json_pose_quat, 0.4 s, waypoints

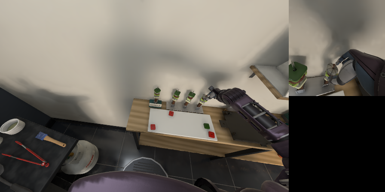R 552 -330 158, 21 27 -94, 82 -57 2, 26, tips 14 13 105, 12 65 105, 6 38 53, -9 36 47, -18 36 43. Base. Head 8 52. Camera 126 8 648, 61 9 -79, 14 -99 0
{"arm": {"position": [0.552, -0.330, 0.158], "rotation": [0.072, -0.872, -0.458, -0.158], "gripper": 0.026, "thumb": [0.014, 0.013, 0.105], "index": [0.012, 0.065, 0.105], "middle": [0.006, 0.038, 0.053], "ring": [-0.009, 0.036, 0.047], "little": [-0.018, 0.036, 0.043]}, "base": [0.000, 0.000, 0.000], "head": [0.140, 0.906]}

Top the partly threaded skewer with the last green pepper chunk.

{"arm": {"position": [0.497, -0.368, 0.128], "rotation": [0.083, -0.840, -0.514, -0.153], "gripper": 0.033, "thumb": [0.013, 0.009, 0.105], "index": [0.012, 0.070, 0.105], "middle": [0.006, 0.037, 0.061], "ring": [-0.008, 0.034, 0.054], "little": [-0.019, 0.034, 0.047]}}
